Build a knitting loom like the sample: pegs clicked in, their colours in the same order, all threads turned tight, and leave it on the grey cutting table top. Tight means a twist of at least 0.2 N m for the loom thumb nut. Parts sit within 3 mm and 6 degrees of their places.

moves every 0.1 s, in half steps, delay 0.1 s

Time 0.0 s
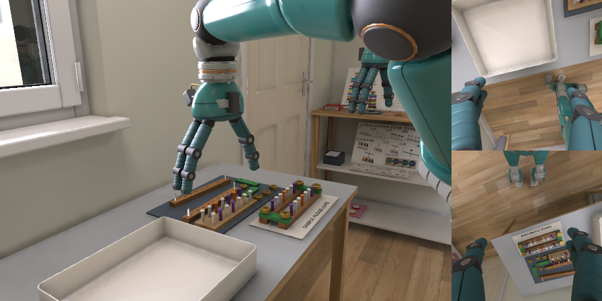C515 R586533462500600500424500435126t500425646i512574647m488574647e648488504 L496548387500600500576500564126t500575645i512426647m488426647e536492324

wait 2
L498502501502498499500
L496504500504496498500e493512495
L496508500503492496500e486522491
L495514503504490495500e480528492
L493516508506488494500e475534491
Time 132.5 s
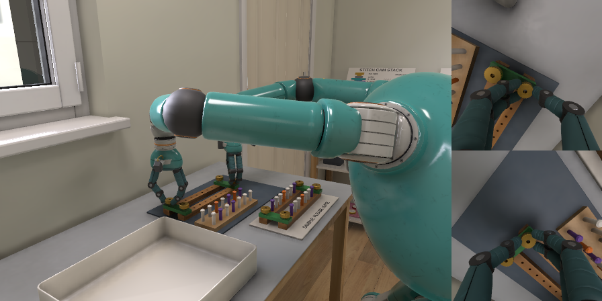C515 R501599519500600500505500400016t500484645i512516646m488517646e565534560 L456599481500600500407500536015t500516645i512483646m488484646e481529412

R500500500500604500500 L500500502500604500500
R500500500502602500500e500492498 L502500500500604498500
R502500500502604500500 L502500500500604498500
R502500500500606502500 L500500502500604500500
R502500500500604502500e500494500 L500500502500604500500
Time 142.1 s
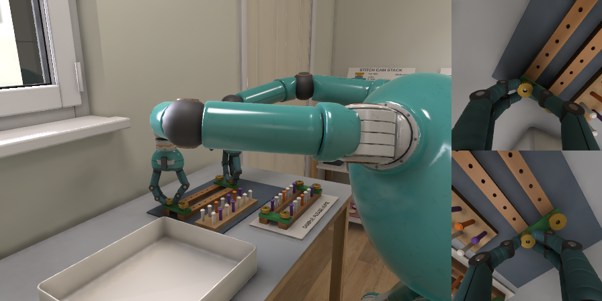C515 R501599518500600500486500599015t500483645i512516646m488516646e564530558 L457599482500600500596500472015t500516644i512483646m488485646e480533411

R500500500500606500500 L500500500500606500500
R500500500500602500500 L500500500498602498500
R498500500500580500500 L500500500498578498500
R498500500502552500500 L500500500500552500500t500484493i500515494m500512495
R500500500500526500500 L500500500500526500500t500487495i500513496m500510497
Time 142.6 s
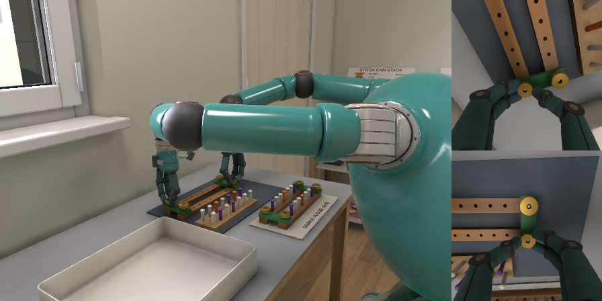C515 R501599518501600500561500579015t500483645i512516646m488516646e564529558 L457599482500600500546500411015t500516644i512483646m488485646e480534411

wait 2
L500500500500500500500m500509496
Rt500515494i500489496m500488496 Lt500490496i500509496m500507497
Rt500505498i500496499m500496499 Lt500497499i500503499m500502499
R500498500t500499500i500501500m500501500 Lt500501500i500499500m500499500
Rt500498500i500502500m500502500 L500498500500498500500t500502500i500498500m500498500
R500498500500492500500t500497500i500503500m500503500 L500498500500490500500t500503500i500497500m500497500
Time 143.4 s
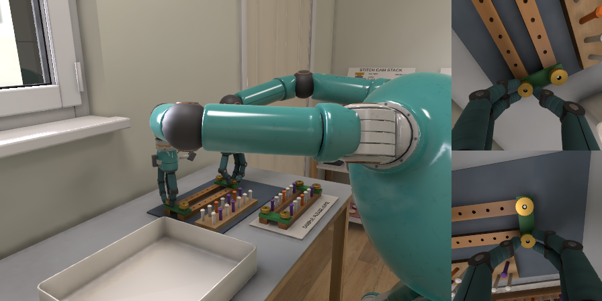C515 R501599518500600500564500577019t500482645i512517646m488518647e564529558 L457599482500600500543500410019t500518645i512481646m488484646e480534411

R500498500500454500500t500496500i500504500m500504500e500496500 L500498500500454500500t500504500i500496500m500496500e501490504
R502498500500414500500 L500500500500416500500t500504500i500496500m500494500
R502500500500396500500i500503500 L500498500500398502500t500503500i500498500m500496500
R502502500500394500500t500499500m500502500 L502500502500394502500t500502500
R500500500500394500500t500499500e500500500 L500498502502394502500
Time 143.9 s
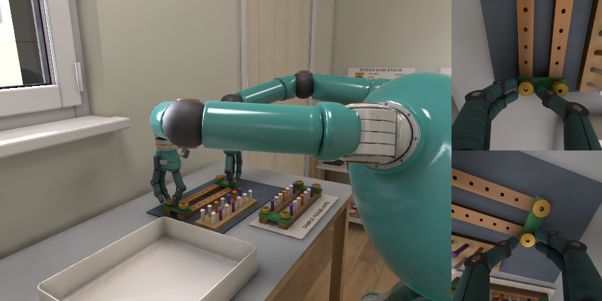C515 R501599518500600500505500600027t500477645i512522646m488522647e564530558 L457599482500600500589500454029t500523645i512477647m488478646e480532412

R500498500500394500500i500501500 L500500502502394500500
R500498500500394500500t500499500 L500500500500392500500
R502500502500392498500 L500500500500392500500
R502500502500392498500e500504502 L498498502500394502500e501492504
R500500500500394498500 L500500502500394502500
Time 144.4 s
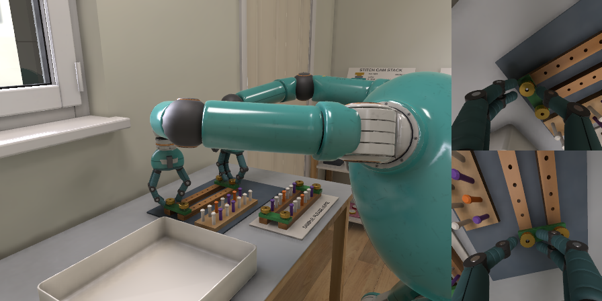C515 R501599518500600500418500557029t500476645i512523646m488523647e564531559 L457599482500600500586500551030t500524645i512477647m488477646e481532412

R500500502500394500500 L500500500500392502500
R500500502500394500500e503504504 L498498500500394500500
R500500502500392498500 L498500500500394500500e502492500
R498500500500392498500 L498500500500394502500
R498500500500394498500 L498500500500394502500
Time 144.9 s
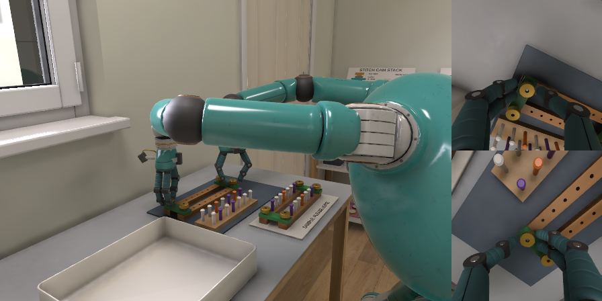C515 R501599519500600500408500460030t500476645i512523646m488523647e564533559 L457599482500600500502500600030t500524645i512477647m488477646e481530412

R500502502500394500500e500504502 L498500500500392502500
R498500500498394500500 L500500500502394502500
R498500500500392498500e500500500 L500500498502392500500e504490499
R498500500500392500500 L498500498500392500500
R498500500500394500500 L498500500500394500500
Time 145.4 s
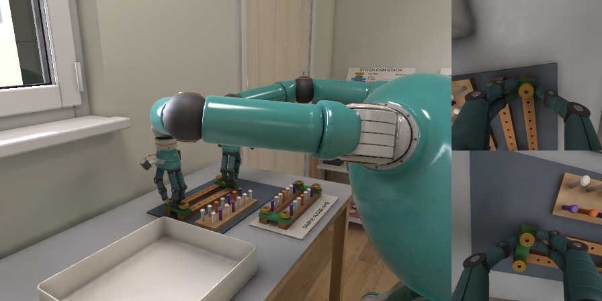C515 R501599519500600500486500401030t500476645i512523646m488523647e564534559 L456598482500600500416500554030t500524645i512477647m488477646e481529413

R500502500500394498500e500504500 L500502498500394500500
R500502498500392498500 L500502498500392502500
R500502498500392500500 L502502498500394502500
R500500498500392500500e500500500 L500500498500394502500e502490502
R500502500500394500500 L500500500500394500500
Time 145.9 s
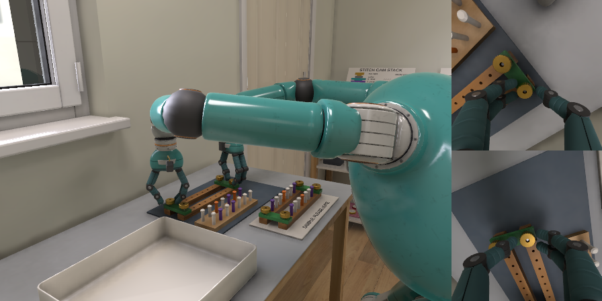C515 R501599518500600500577500436030t500476645i512523646m488523647e564535559 L456599482500600500409500458030t500524645i512477647m488477646e481527412

R498502500500394498500 L502502500500392500500
R500502498500394498500e497500496 L502502498500394500500
R500500498500398500500 L502500500502398502500
R500500500500420500500 L500500500502420502500
R500502500500448500500 L500502500500448500500
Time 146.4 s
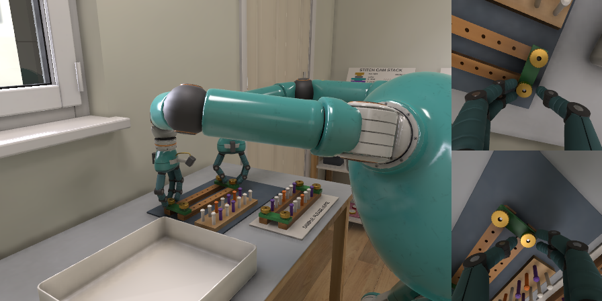C515 R501599518500600500596500527030t500476645i512523646m488523647e564536559 L457599481500600500485500401030t500524645i512477647m488477646e481526413

R500500500500472500500 L500500500500472500500
R500500500500490500500 L500500500500490500500
R500500500500498500500
R500500500500498500500 L500500500500498500500
hold
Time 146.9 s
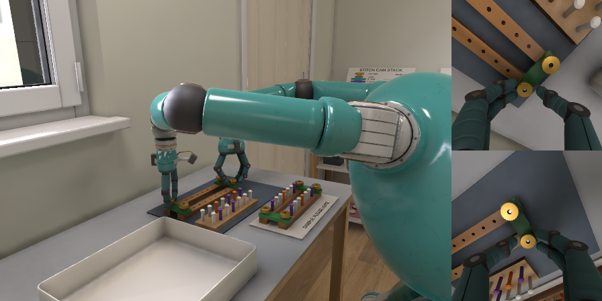C515 R501600518500600500589500545030t500476645i512523646m488523647e564536559 L456599481500600500503500400030t500524645i512477647m488477646e481526413

hold
R500498498t500503500i500496500m500495500 L502498500t500496500i500504500m500503500
Rt500504500i500495500 L504498501i500505500m500504500
Rt500504500m500495500 Lt500496500m500504500
R500498500500498500500t500504500i500495500m500495500 L502500500500498500500t500496500i500505500m500504500
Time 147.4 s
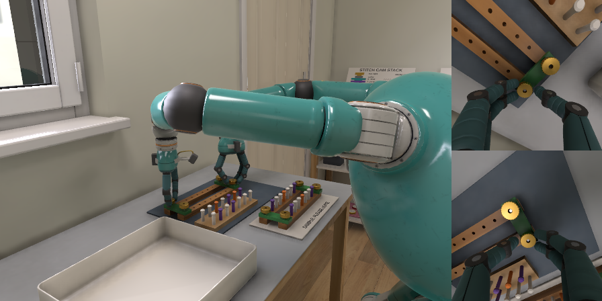C515 R501599518500600500589500545022t500480645i512519647m488519647e564536559 L457599482500600500504500400023t500520645i512480647m488480646e481526413

Rt500504500i500495500m500495500 L500500500t500496500i500505500m500504500
R500500500500500500500t500504501i500501500m500499500 L500500500500500500500t500499500i500501500m500501500
R500500500500510500500t500509496i500492497m500492497 L500500500500510500500t500490496i500508497m500508497
R500500500500526500500t500519491i500484493m500484493 L500500498500528500500t500479490i500516493m500516493
R500500500500560500500t500521489i500482493m500482492e500494500 L498500500500560498500t500476488i500519492m500519492
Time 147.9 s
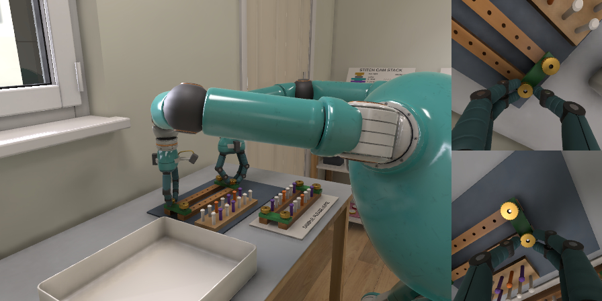C515 R501599518500600500593500538016t500483645i512517646m488516647e564536559 L457599482500600500495500400017t500517645i512483646m488483646e481526412

R498500502500590502500t500518491i500485494m500484493 L498500500498588498500e501498504
R498498502500602502500t500519491i500484494m500483493 L500500500500602500500t500477489i500519493m500519493
R500500502500606500500 L500498502500606500500
R500500502500606500500t500520491i500483494e500496500 L498500500498606500500
R500500502500606502500 L498500502500606500500
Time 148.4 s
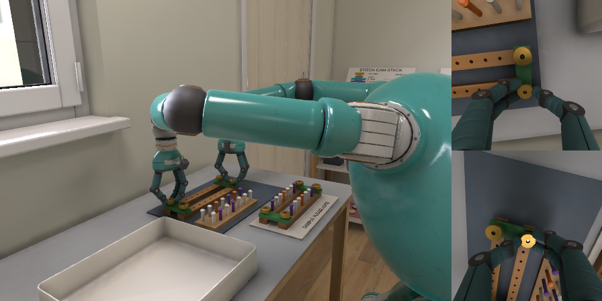C515 R501599519500600500585500448015t500484645i512516646m488516646e564535559 L457599482500600500417500445015t500516644i512485646m488483646e481527413

R502500500500606502500 L500500502500606498500t500478490i500517493
R502500500500606500500e500496500 L500500500498604498500
R502500500500606500500 L500500500498606500500t500479490i500516493m500518493
R502500500500606500500 L500500502500606500500m500517493
R502500500500606500500t500519492i500484494e500496500 L500500502500606500500t500480490i500515493
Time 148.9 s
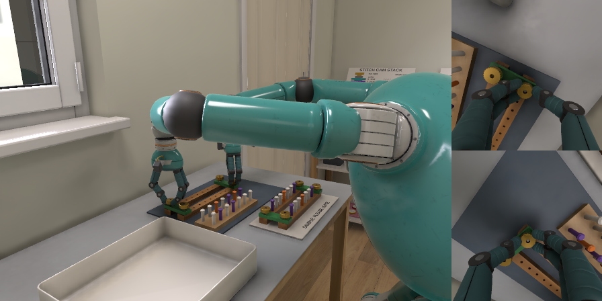C515 R501599519500600500501500400015t500484645i512516646m488516646e564535559 L457599482500600500409500541015t500516644i512485646m488483646e481529413

R500500500500606500500 L500500500500606498500t500480491
R500500500502604502500 L500500500500604498500e500502500
R502500500502604502500t500519491i500485494m500484494 L500500500500604500500
R502500500500606500500e500494500 L502500500500606500500
R502500500500606500500t500518492m500485495 L502500500500606500500
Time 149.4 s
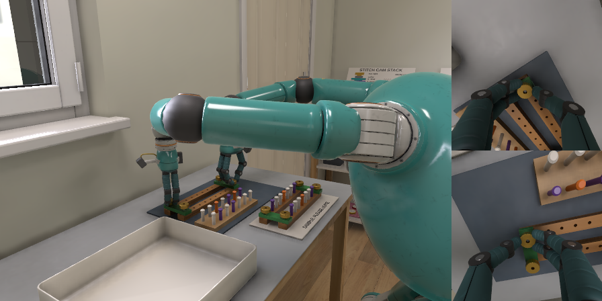C515 R501600518500600500416500445016t500483645i512516646m488516646e564533559 L457599482500600500485500599015t500516644i512485646m488483646e481531412

R500500500500606502500i500486495 L502500500500606500500
R500500498500606502500e500492498 L502500500500606498500e500498500
R500500498500606500500 L502500500498606498500
R500500498500606500500t500517492m500486494 L500500500500606500500
R500500498500606500500e500492498 L500502498500606500500
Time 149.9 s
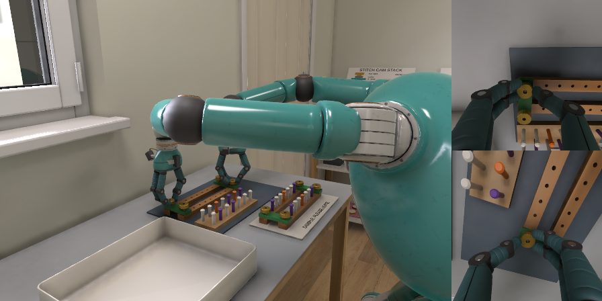C515 R501599518500600500409500541016t500483645i512516646m488516647e564532559 L457599482500600500575500566015t500516644i512485646m488483646e481532412

R500500498500606500500 L500500498500606500500
R500500500500606500500 L500500498500604498500
R500500500500606500500 L500500498500606498500
R498500500502606502500e500492498 L500500498500606500500
R498500500502606502500 L500500498500606500500
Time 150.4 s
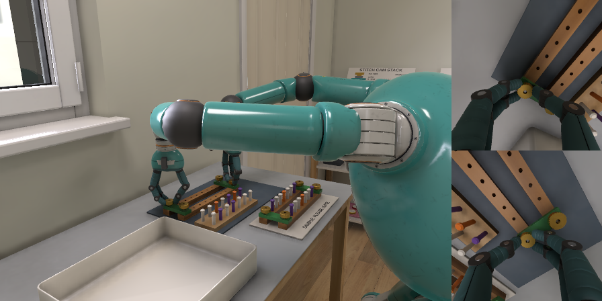C515 R501600518500600500486500599016t500483645i512516646m488515646e564531558 L457599482500600500596500472015t500516644i512485646m488483646e480533411

R498500500500606500500e499490496 L500500498500606498500e500498498
R498500500498604500500 L500500500498602498500
R500500500500580500500 L500500500500578500500
R500500500500552500500 L500500500500554500500
R500500500500526500500 L498500500500526500500
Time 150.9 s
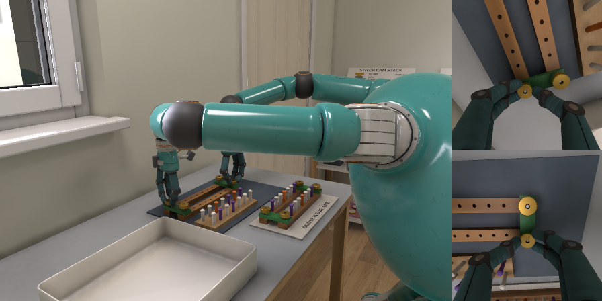C515 R501600518500600500562500579016t500483645i512516646m488515646e564529558 L457600481500600500546500411015t500516645i512485646m488483646e480533411

L498500500500508500500
L500500500
hold
Rt500514494i500489496m500489496 Lt500484493i500512496m500513495
R500498500t500505498i500496499m500496499 Lt500494498i500504499m500505499
Rt500499500i500501500m500501500 Lt500501500i500499500m500499500
Rt500498500i500502500m500502500 L500498500500498500500t500502500i500498500m500498500
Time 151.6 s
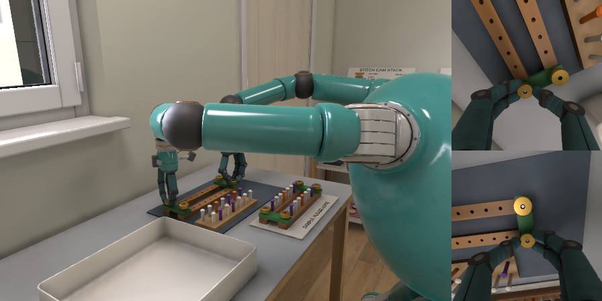C515 R501599518500600500564500576018t500481645i512517647m488516647e564529558 L457599481500600500543500410018t500518645i512484646m488482646e480533411

R500498500500490500500t500497500i500503500m500503500 L500498500500490500500t500503500i500497500m500497500
R500498500500452500500t500496500i500504500m500504500 L500500500500454500500t500503500i500497500m500497500
R500500500500414500500t500496500i500505500m500505500e500500500 L500500500500414500500
R500500500500396500500t500498500 L502500502500396500500
R502498498500392500500t500499500i500502500 L502498502500392502500t500501500i500498500
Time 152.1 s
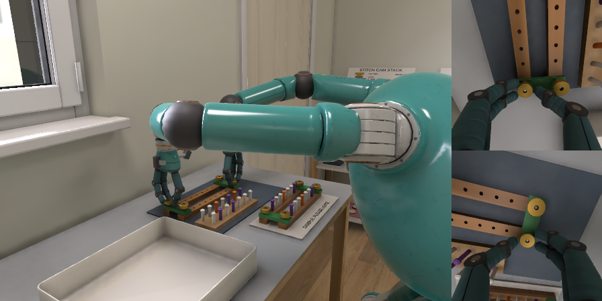C515 R501599518500600500515500599028t500477645i512522647m488522647e564530558 L457599482500600500584500446025t500521645i512480646m488478646e480533411

R502500500500392500500e500504502 L500498502500392502500t500501500e500490502
R502500502500392498500 L498498502500392502500t500502500
R502500502500392498500 L500498500500390500500i500499500m500499500
R500500500500392500500e503506504 L500500500502392500500i500499500
R500500500500390500500 L498500500500392502500i500499500
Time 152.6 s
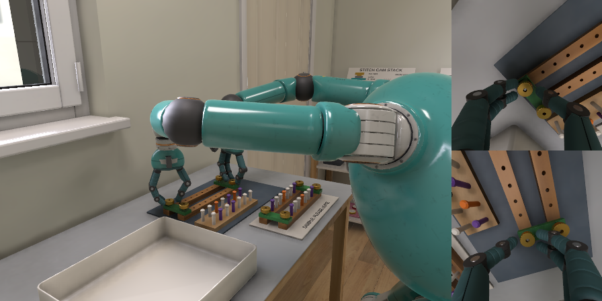C515 R501599518500600500423500563029t500476645i512523647m488523647e564531559 L457599482500600500590500544028t500523645i512478646m488478646e480532412

R500498502500392498500e500502500 L500500500500392502500t500501500
R500500502500392498500 L500500502500392502500
R500500500500392498500 L498500500500392500500
R500502500500392498500e500502502 L498500500500392500500e503492505
R500502502500392500500 L498500500500390502500
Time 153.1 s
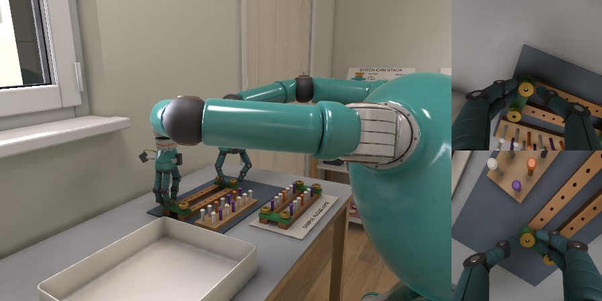C515 R501599518500600500406500466029t500476645i512523647m488523647e564533559 L457599482500600500508500600030t500524645i512477646m488477646e481531412

R500500502500392500500 L498500500500392502500
R498500502500390498500e500504500 L500502500502392502500
R498500500500392498500 L500502500502392502500
R498502500500392498500 L498502498500392500500
R498502500500392500500e500502500 L498502498500392500500e501490504
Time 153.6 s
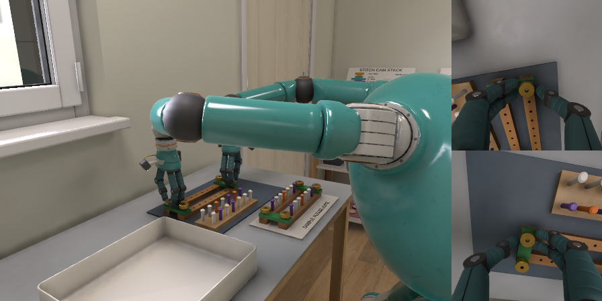C515 R501599519500600500481500402029t500476645i512523647m488523647e564534559 L456599482500600500418500558030t500524645i512477646m488477646e481530412

R498502500498392500500 L500502498500392500500
R500500498500392498500 L500500498500392500500
R500502498500396498500e497500496 L500500498500396502500
R498502498500418500500 L500500500500418502500
R500500500500446500500 L500500500500446500500
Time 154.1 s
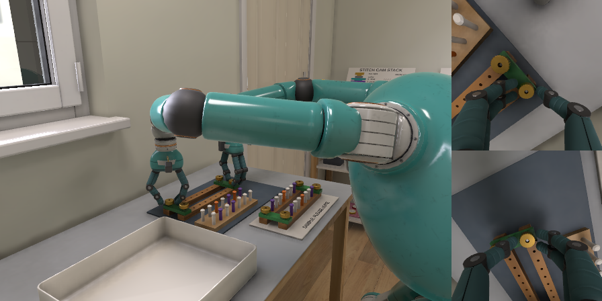C515 R501599519500600500568500427029t500476645i512523647m488523647e564535559 L456599482500600500405500468030t500524645i512477646m488477646e481528413

R502500500500472500500 L500502500500472500500
R500500500 L500500500500490500500
R500500500500498500500
R500500500500498500500
L500500500500500500500
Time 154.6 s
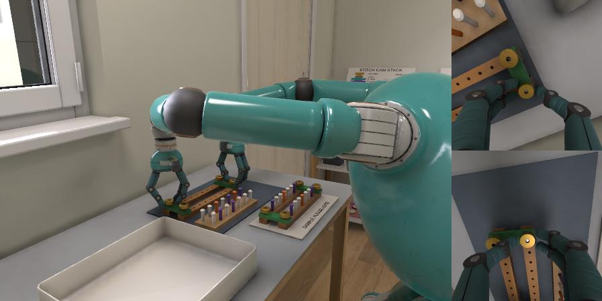C515 R501599518500600500578500437029t500476645i512523647m488523647e564535559 L456600482500600500410500456030t500524645i512477646m488477646e481528413

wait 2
R498500500t500508500i500495500m500494500 L498500500t500493500i500505500m500505500
R498500502t500509500 L498500500500498500500t500490500
R498500500500498500500t500504500i500495500m500494500 L498500500t500496500
R500500500t500499500i500495500m500494500 Lt500501500i500505500m500505500
Rt500505498i500495498m500495498 Lt500495499i500504499m500504499
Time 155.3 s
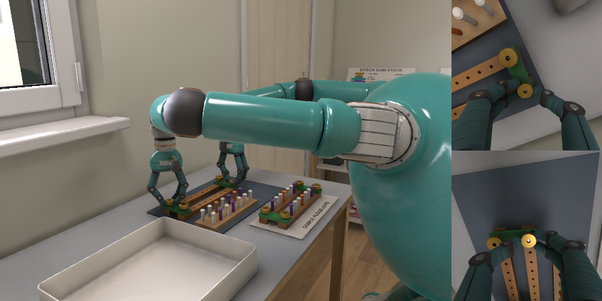C515 R501599519500600500578500437020t500482646i512519647m488518647e564535559 L456599482500600500411500455020t500518645i512481647m488481647e481528413

Rt500517493i500489496m500488495 Lt500483493i500512496m500511496
R500500500500508500500t500527487i500483493m500482492 L500500500500508500500t500472486i500519492m500518492
R500500500500522500500t500526487i500482493m500482492 L500500500500522500500t500471485i500521491m500520491
R500500500500548500500i500482492m500481492 L500498500500548500500t500474486
R500500502500572500500t500523488 L500498500500572500500t500475487
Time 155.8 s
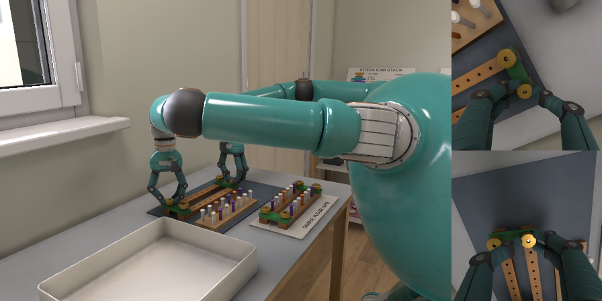C515 R501600519500600500570500428015t500484645i512517646m488516646e564535559 L456600482500600500406500466015t500515644i512483646m488483646e481528413

R500500502500582500500t500523489i500482493e502492502 L500500500500582500500t500476488i500519492
R500500502500584502500m500482492 L500500500500584498500m500520492
R502500500502586502500 L500500500500586498500t500477488m500519492
R502500500500586500500 L500500502500586500500
R502500500500584500500i500483493e500496500 L500500502500584500500e500496502
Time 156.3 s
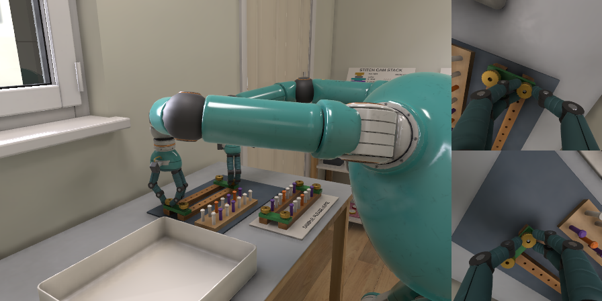C515 R501600519500600500499500400015t500484645i512517646m488516646e564535559 L456600482500600500410500543015t500515644i512483646m488483646e481530412

R502500500500586500500m500482493 L502500502500586500500
R502500500500586500500 L502498500500586500500
R500500500500586500500e500492498 L502500500500586500500
R500500500502584502500 L500500500500584500500
R500500500502584502500 L500500500500584500500
